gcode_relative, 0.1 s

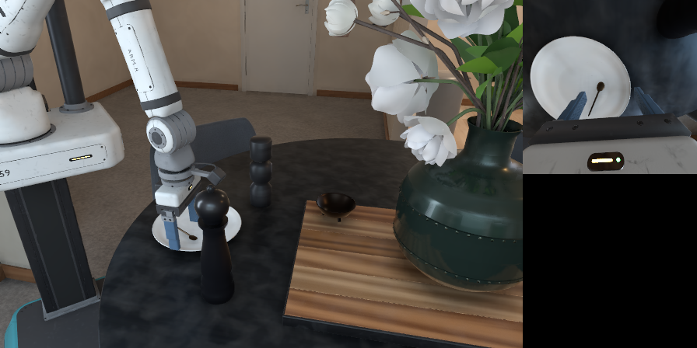R 422 260 821, -2 3 -100, 69 -72 -3, 88. Camera 1078 50 1295, -76 46 -46, 52 86 0

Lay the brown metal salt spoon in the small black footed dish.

G91 G1 X-4.0 Y1.3 Z0.2 A-0.5 B-0.1 C-2.9 S47.9
